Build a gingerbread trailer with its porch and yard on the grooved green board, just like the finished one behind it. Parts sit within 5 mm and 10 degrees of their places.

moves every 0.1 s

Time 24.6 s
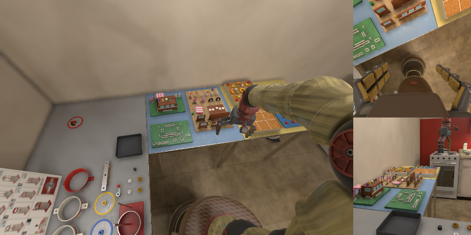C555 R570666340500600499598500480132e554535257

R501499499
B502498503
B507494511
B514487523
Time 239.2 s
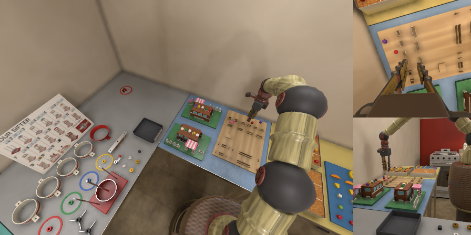C555 R627704394502600496438498421030e585579313

R553513513502498500500
R552515513502498500500
R551517513502498501500
R547519512
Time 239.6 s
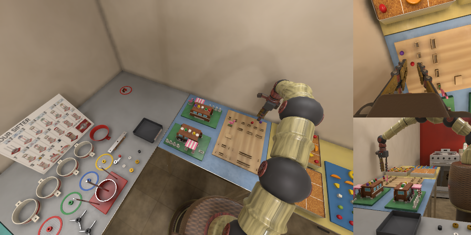C555 R646710399501600497440498420030e598595318

R538522509502499500500
R527522507
R513518503
R503512501
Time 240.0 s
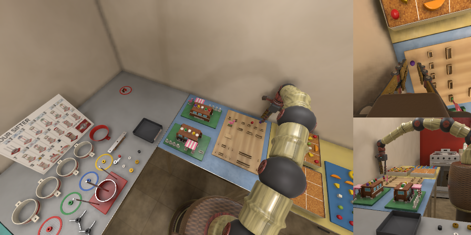C555 R658720402500600499441499419030e605610320

R497505499
hold
hold
hold
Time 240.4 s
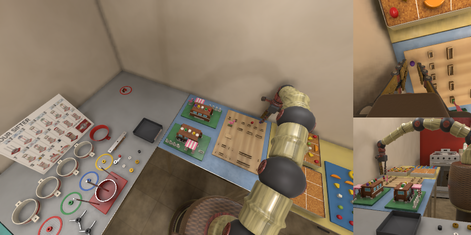C555 R658721402500600499441500420030e605610321

R499499499
hold
R498498499
R497498499
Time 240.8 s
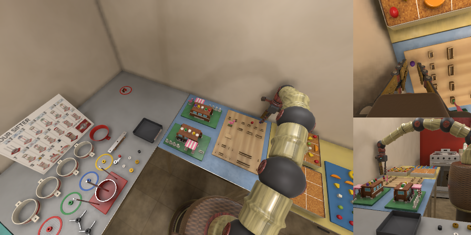C555 R658722402500600499441500420030e605610321

R497498499
hold
hold
R498504499
R498510498
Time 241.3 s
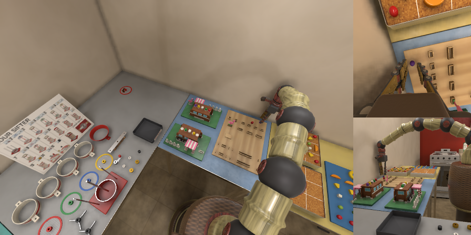C555 R658722403501600499441500420030e605611321

R498514498
R499512499
R499506499
hold
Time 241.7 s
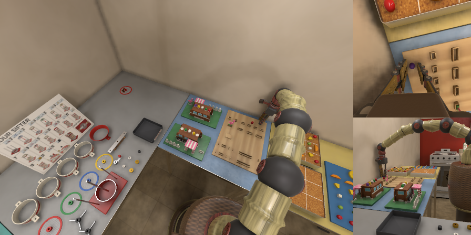C555 R658728402500600499441499420030e605614322

hold
R498498499500500500485
hold
hold
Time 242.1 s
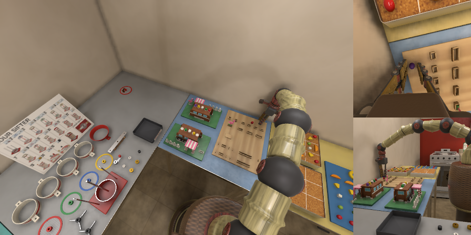C555 R658728402500600499441499420030e605615322

hold
R499497498
hold
hold
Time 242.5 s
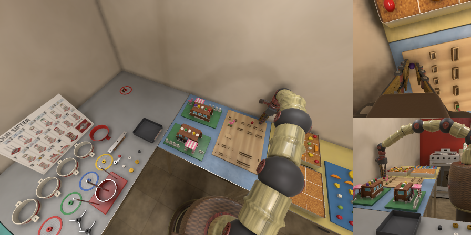C555 R658728402500600499441499420017e605614322

hold
hold
hold
R499498499500500500496
hold
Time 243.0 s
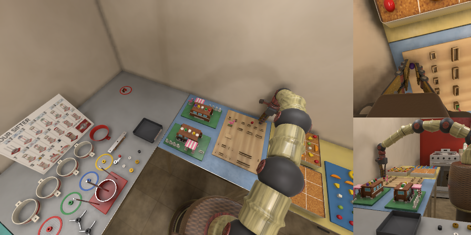C555 R658728402500600499441499420016e606614322

hold
hold
hold
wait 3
R498490499
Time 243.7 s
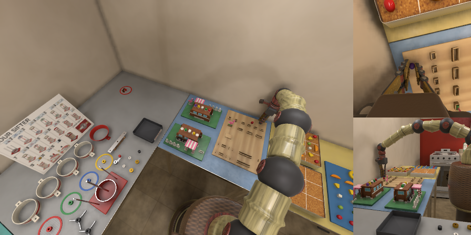C555 R658728402500600499441499420016e606615322

R496481498
R484471495
R470469490500501500500
R458469486
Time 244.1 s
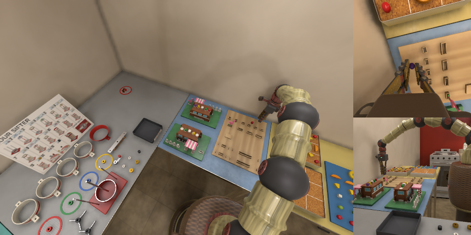C555 R650718400501600500440500420016e601603319

R451473484
R448477484499502501500
R448479484
R448482484499502501500
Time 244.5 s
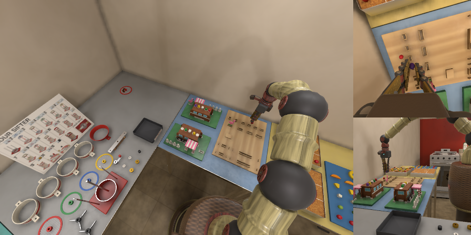C555 R630709394501600499438500421016e591585314

R447483484500502501500
R446483483
R447484483499502501500
R447485483499502500500
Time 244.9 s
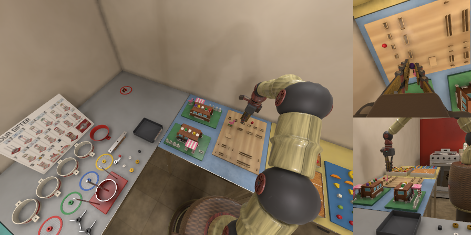C555 R609703387501600500436500423016e579572308

R446487484
R446487484500502501500
R446488483
R447488483500502501500
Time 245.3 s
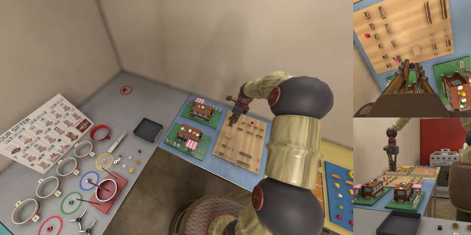C555 R587698380501600500435500424016e567563302

R447489482
R447490483499502501500
R446492483
R446493483500502501500
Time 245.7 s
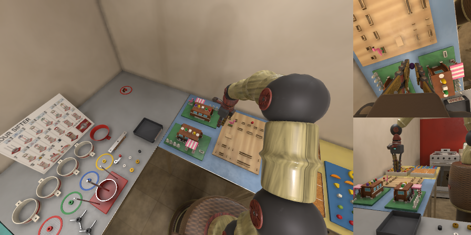C555 R567695375501600499433500426016e557556296

R447494483500502501500
R447496483500502501500
R447499483
R449504484500501501500
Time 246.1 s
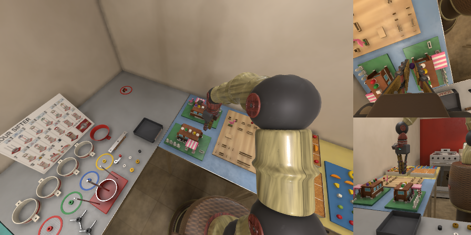C555 R543694367501600500431501427016e547553290

R456509485500502501500
R473518490
R491524497
R501522500
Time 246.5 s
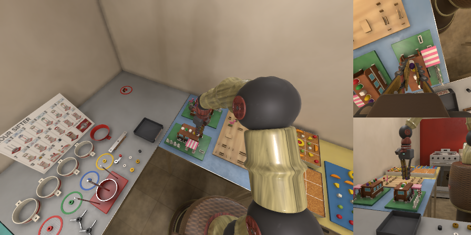C555 R534702364501600499430500429016e542555292

R502515500
R501505499
hold
hold
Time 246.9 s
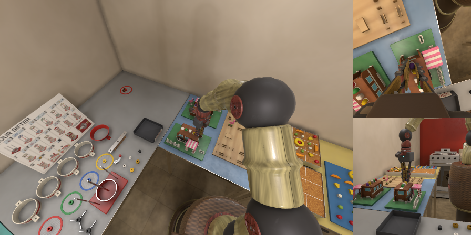C555 R533705364500600500430500429016e542557294

hold
hold
hold
R502498499
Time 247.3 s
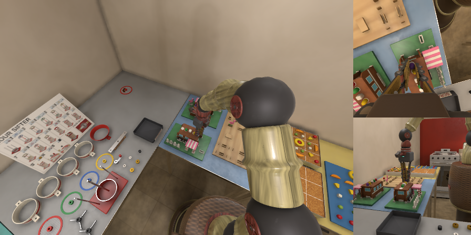C555 R533705364501600500430500429016e542557294

R503498499
hold
hold
hold
R500499499
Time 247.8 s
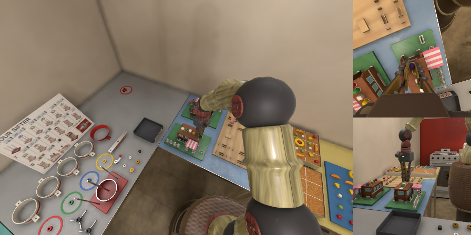C555 R534705364500600500430500429016e542557294

R500501498
R500503498
R501504498
R501502499
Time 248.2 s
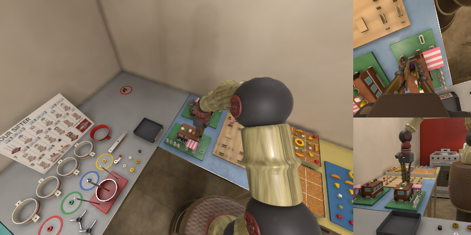C555 R534707364501600500430500429016e542558295

hold
hold
R500499499500500500510
R500499499500500500509
hold
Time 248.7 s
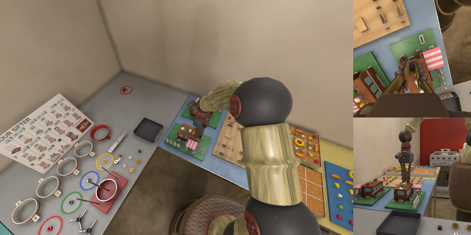C555 R534707364501600499430500429016e542558296

R501499499
hold
hold
hold
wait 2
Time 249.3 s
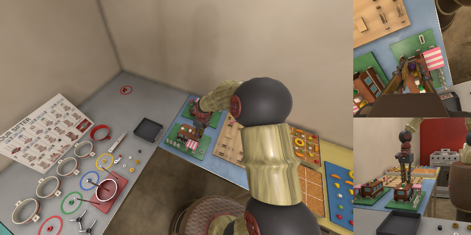C555 R534707364501600499430500429025e542558296

R501490499500500500505
R502480499
R508471501500499500500
R517470504500497500500
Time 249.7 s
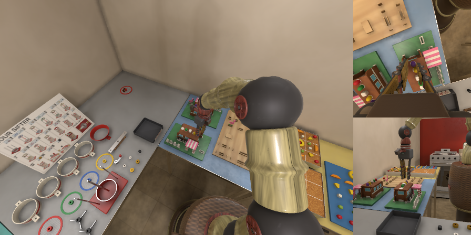C555 R536699364501600500431500428028e543555292

R533476510500494500500
R547485515500491500500
R555494518500489500500
R557498518500489500500
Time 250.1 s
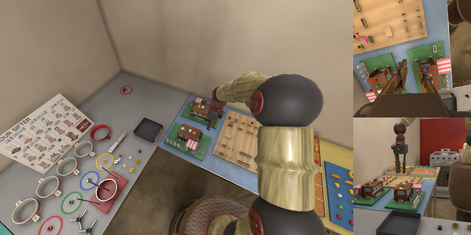C555 R552694370500600500439500421030e550554293

R556501517500489500500
R556502517500489499500
R556504517500489499500
R556505518501489499500
